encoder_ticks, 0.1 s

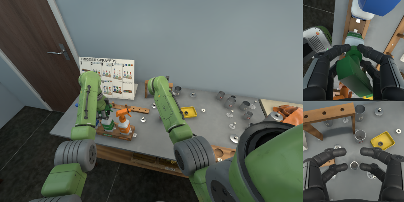R joints 4 -16 94 22 132 87 -74, 620 -326 201, 42 -40 -82, -69 -72 0, 25, tips 18 -21 131, 18 20 131, -18 21 131, -18 -21 131. L joints -16 40 21 46 51 -136 -135, 638 42 174, 0 0 -100, 93 -36 0, 12, tips 19 15 146, 18 -14 145, -18 -14 146, -18 14 146. Torso joints 765. Base. Head -22 48. Camera 108 -30 810, 62 -25 -74, -37 -93 0
2090,1868,3120,2293,3550,3033,1210,25,18,-21,131,18,20,131,-18,21,131,-18,-21,131,1871,2504,2287,2570,2628,505,513,12,19,15,146,18,-14,145,-18,-14,146,-18,14,146,765,0,0,2048,1799,2592

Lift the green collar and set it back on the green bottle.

2090,1868,3120,2293,3550,3033,1210,25,18,-21,131,18,20,130,-18,21,131,-18,-20,131,1871,2503,2287,2570,2628,504,514,0,18,14,145,19,-13,144,-18,-13,145,-18,13,146,765,0,0,2048,1800,2592
